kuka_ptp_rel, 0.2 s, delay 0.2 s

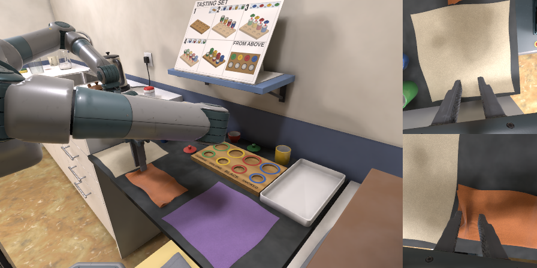R joints 71 18 -94 122 -111 91 105, 415 -7 816, 0 0 -100, -1 -100 0, 34. L joints 104 43 -123 131 82 -66 -3, 451 209 878, 0 0 -100, -100 0 0, 34. Torso joints 703. Base. Camera 83 -745 1331, 59 67 -45, 73 -68 -4

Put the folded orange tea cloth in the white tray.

R: PTP_REL {A1 0.47, A2 0.05, A3 0.85, A4 0.62, A5 0.52, A6 0.53, A7 1.89}
L: PTP_REL {A1 -0.17, A2 -0.13, A3 0.23, A4 0.24, A5 -0.45, A6 0.22, A7 1.07}
